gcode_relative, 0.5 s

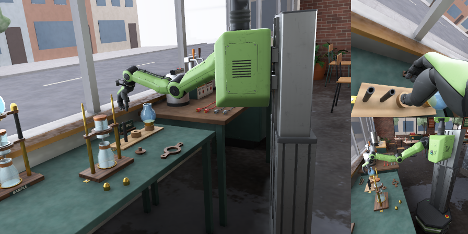R 684 -466 206, 0 1 -100, 73 -68 0, 37, tips 15 20 124, 24 73 125, 6 73 125, -10 40 66. Base. Camera 31 1014 595, 23 -93 -28, -97 -22 -7

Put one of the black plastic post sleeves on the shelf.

G91 G1 X-2.9 Y-11.3 Z-4.3 A-0.6 B0.1 C-0.8 S37.4
